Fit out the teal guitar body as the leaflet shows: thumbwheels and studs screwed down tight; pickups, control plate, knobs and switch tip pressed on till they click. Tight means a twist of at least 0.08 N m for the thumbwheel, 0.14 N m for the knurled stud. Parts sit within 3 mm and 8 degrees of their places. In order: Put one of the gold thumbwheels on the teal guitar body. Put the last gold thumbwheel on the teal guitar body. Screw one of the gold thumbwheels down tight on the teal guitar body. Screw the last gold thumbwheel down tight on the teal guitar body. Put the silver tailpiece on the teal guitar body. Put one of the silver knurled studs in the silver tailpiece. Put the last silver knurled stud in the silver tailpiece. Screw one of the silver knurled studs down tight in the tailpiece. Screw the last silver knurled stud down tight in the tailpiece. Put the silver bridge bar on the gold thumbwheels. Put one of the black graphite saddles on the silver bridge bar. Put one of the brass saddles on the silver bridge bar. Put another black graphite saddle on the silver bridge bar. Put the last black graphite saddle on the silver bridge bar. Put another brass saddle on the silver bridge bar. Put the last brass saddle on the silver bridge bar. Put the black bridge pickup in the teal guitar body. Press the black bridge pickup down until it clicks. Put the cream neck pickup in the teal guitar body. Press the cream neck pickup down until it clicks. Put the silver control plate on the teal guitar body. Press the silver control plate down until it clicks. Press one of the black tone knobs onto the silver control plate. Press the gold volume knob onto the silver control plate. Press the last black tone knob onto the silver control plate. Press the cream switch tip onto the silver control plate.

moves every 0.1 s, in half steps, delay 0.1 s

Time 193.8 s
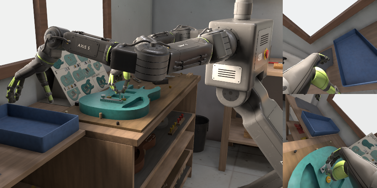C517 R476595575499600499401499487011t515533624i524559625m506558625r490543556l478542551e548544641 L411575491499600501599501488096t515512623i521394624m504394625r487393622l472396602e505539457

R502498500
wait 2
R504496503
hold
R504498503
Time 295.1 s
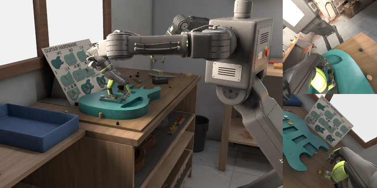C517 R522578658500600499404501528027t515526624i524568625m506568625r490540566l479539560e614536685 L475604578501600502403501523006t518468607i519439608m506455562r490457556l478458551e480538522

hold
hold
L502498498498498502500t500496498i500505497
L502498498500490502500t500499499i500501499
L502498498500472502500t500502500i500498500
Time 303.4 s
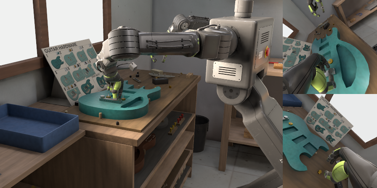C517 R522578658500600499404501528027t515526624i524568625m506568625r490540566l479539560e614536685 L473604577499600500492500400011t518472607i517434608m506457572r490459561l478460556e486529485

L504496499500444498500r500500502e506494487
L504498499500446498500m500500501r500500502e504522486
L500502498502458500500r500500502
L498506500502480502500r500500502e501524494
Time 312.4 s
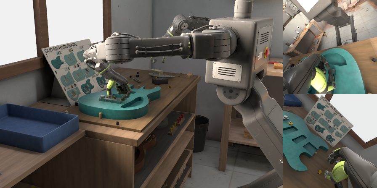C517 R522578658500600499404501528027t515526624i524568625m506568625r490540566l479539560e614536685 L474602578500600502402501482011t517472606i517435608m507456574r490460566l478461559e480539511

L502456498e498476502
L502458498
L502468498
L502480498
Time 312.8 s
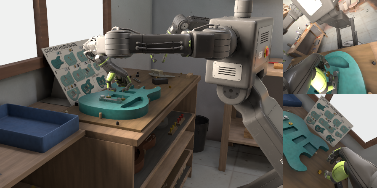C517 R522578658500600499404501528027t515526624i524568625m506568625r490540566l479539560e614536685 L474594578500600502402501482011t517472606i517435608m507456574r490460566l479461559e480535510

L500488500
L500494500
hold
L502498498
hold
B500498503
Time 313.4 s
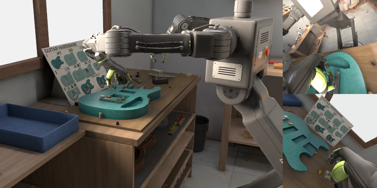C517 R522578658500600499404501528027t515526624i524568625m506568625r490540566l479539560e614536685 L474593578501600501402501482011t517472606i517435608m507456574r490460566l479461559e480535511

B499494513
B498488527
B498482540
B498476551
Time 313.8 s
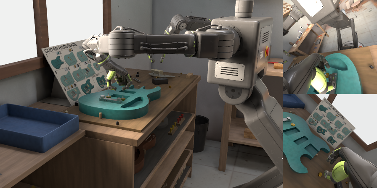C517 R517578655501600500402501521027t515526624i524568625m506568625r490540566l479539560e607536690 L476593572501600502403501475011t517472606i517435608m507456574r490460566l479461559e487535506

B498471561
B497468569
B497466573
B498466575
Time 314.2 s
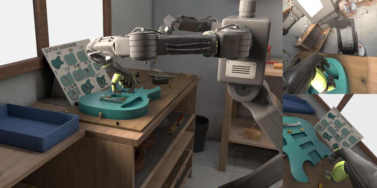C517 R507578648501600499400501502027t515526624i524568625m506568625r490540566l479539560e588536700 L483593559500600502410501456011t517472606i517435608m507456574r490460566l479461559e506535496

B498466573
B498468569
B498471562
B498476553
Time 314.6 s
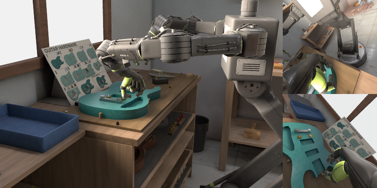C517 R497578639501600499402501481027t515526624i524568625m506568625r490540566l479539560e566536706 L492593547500600501421501438011t517472606i517435608m507456574r490460566l479461559e529535489

B498481542
B498487529
B499493515
hold
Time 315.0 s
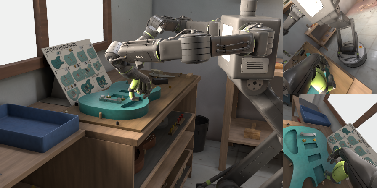C517 R494578634501600500404501472027t515526624i524568625m506568625r490540566l479539560e556536707 L498593542500600501427501431011t517472606i517435608m507456574r490460566l479461559e539535488

hold
hold
hold
hold
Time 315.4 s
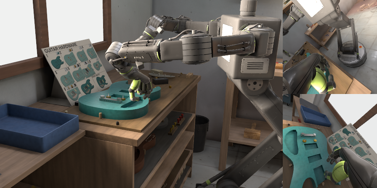C517 R494578634501600500404501472027t515526624i524568625m506568625r490540566l479539560e556536707 L497593541500600502427501431011t517472606i517435608m507456574r490460566l479461559e539535488

R501498524500498500500 L502482500500498500500
R499498550 L502466500500494500500
R499498581500496500500 L500446502500480500500
R501498603500494500500 L499436504500462500500
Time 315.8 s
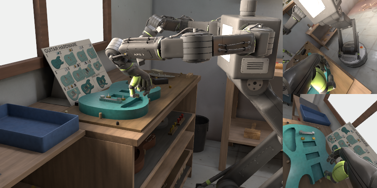C517 R493578644501600500405501470027t515526624i524568625m506568625r490540566l479539560e563536712 L497586541500600501432501426011t517472606i517435608m507456574r490460566l479461559e540532486

R501498617500492500500 L497442504500446500500e528474467
R500496621500492500500 L497456504500434500500e537476461
R498496621500492500500 L496470503500428500500e542482459
R498500621500492500500 L496480503500426500500e543484461
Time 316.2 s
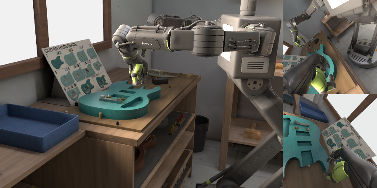C517 R493578670501600500406501465027t515526624i524568625m506568625r490540566l479539560e579536719 L496577543499600501472501404011t517472606i517435608m507456574r490460566l479461559e548527478

R496498623500492502500 L496486503500426500500
R498502623500494500500 L495492505500426500500
R499514615500494500500 L495496505500426500500
R499532601502494500500 L495498505500426500500e531474482
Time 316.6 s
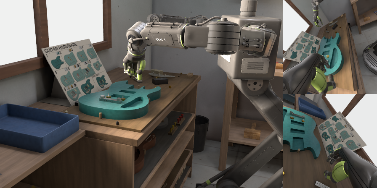C517 R493579696501600499408501460027t515526624i524568625m506568625r490540566l479539560e587536722 L495575544500600500527500404011t517472606i517435608m507456574r490460566l479461559e556524472

R498550578502494500500 L496498503500426500500
R501562557 L496496503500426502500
R501570536 L496498503502426502500
R501570522502498502500 L497498506502428500500
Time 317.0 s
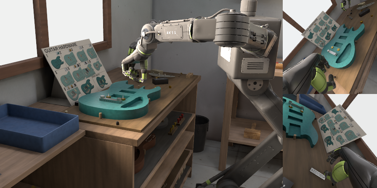C517 R492592710501600499409501458027t515526624i524568625m506568625r490540566l479539560e587538722 L494575545499600500574501432011t517472606i517435608m507456574r490460566l479461559e560518470

R501562510 L497498504500436500500
R501550504 L496498501500448500500e484478518
R502534500500500500500 L498498500500464500500
R502518500 L500498500500478500500
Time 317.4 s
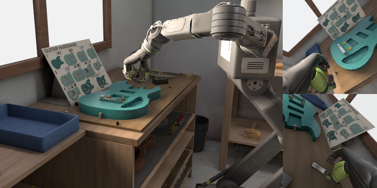C517 R493604712501600500410501457027t515526624i524568625m506568625r490540566l479539560e586541721 L493575546500600500594500465011t517472606i517435608m507456574r490460566l479461559e557514473

R502506498 L502498498500490500500
L502498498500496500500
hold
hold
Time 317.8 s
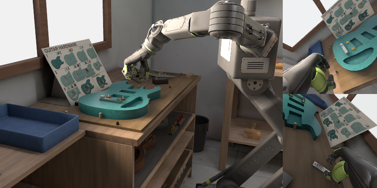C517 R493605712501600500410501457027t515526624i524568625m506568625r490540566l479539560e586541721 L493575546500600500595500470011t517472606i517435608m507456574r490460566l479461559e556513474

R500512498
R501528496500502500500
R503534496
R502532498500502500500
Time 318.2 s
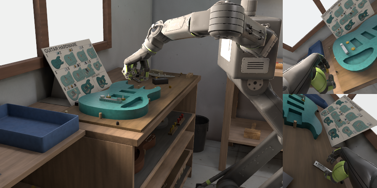C517 R493611712501600500409501458027t515526624i524568625m506568625r490540566l479539560e585542721 L493575546500600500595500470011t517472606i517435608m507456574r490460566l479461559e556513474

R502530498e494504497
R502524498e494502497
R500514498e492498499
R500508498e498502498
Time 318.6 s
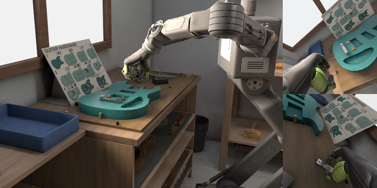C517 R493617712501600500409501458027t515526624i524568625m506568625r490540566l479539560e583543720 L493575546500600500595500470011t517472606i517435608m507456574r490460566l479461559e556513474

hold
hold
R502498498
hold
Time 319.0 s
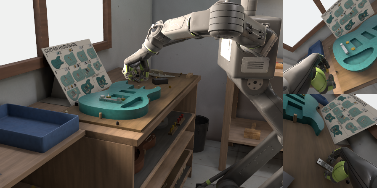C517 R493617712501600500409501458027t515526624i524568625m506568625r490540566l479539560e583543720 L493575546500600500595500470011t517472606i517435608m507456574r490460566l479461559e556513474

Rt500505500i500496500m500496500
R502498498
Rt500505500m500496500
Rt500504500i500496500m500496500
R502498498t500504500i500496500m500496500
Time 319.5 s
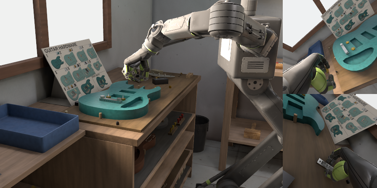C517 R493617712501600500409501458018t515531624i524564625m506564625r490540566l479539560e584543720 L493575546500600500595500470011t517472606i517435608m507456574r490460566l479461559e556513474

Rt500504500m500496500
Rt500499500m500495500
Rt501506498m500498499r500500499l500500499
Rt501513496i499495499m500496498r500500497l500500498
Rt502519494i499493498m500494497l501500497 L501498494
